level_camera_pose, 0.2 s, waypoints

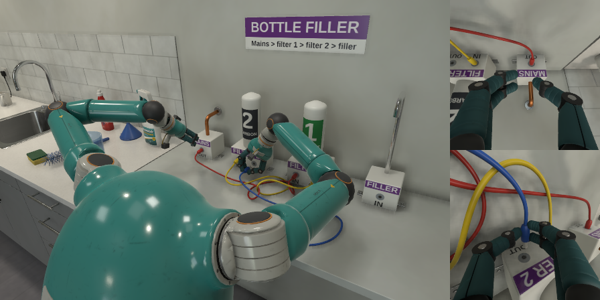R 48 583 975, -43 86 27, -74 -51 44, 8, tips 0 -13 144, 12 11 146, -12 13 146. L -168 489 1059, 34 72 60, -84 -6 54, 23, tips 0 21 145, 12 -19 147, -12 -20 146. Base. Camera 628, -3 46 89, 100 6 0
R512646494457586527426449544008t500500500i500500500m500500500 L458622515534572560416494554023t500500500i500500500m500500500 B500500500

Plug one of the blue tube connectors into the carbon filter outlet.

R512646494457586527425449543000t500533479i500474486m500473485 B499500500
